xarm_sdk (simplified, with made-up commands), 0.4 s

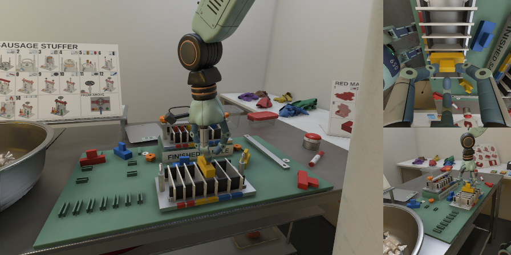R 342 44 987, -1 -14 -99, 80 -60 8, 29, tips 0 -25 146, 21 13 147, -15 9 144. Base. Camera -62 267 1225, 86 -36 -35, -38 -92 2
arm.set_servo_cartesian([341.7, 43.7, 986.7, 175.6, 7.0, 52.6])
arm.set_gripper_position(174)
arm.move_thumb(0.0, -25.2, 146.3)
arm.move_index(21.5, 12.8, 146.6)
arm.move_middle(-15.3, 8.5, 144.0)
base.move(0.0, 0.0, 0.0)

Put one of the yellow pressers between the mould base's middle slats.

arm.set_servo_cartesian([341.0, 46.2, 982.0, 175.2, 7.3, 52.6])
arm.set_gripper_position(81)
arm.move_thumb(0.0, -19.6, 144.3)
arm.move_index(16.4, 5.6, 144.1)
arm.move_middle(-15.1, 8.3, 143.9)
base.move(-0.1, -0.2, 0.0)
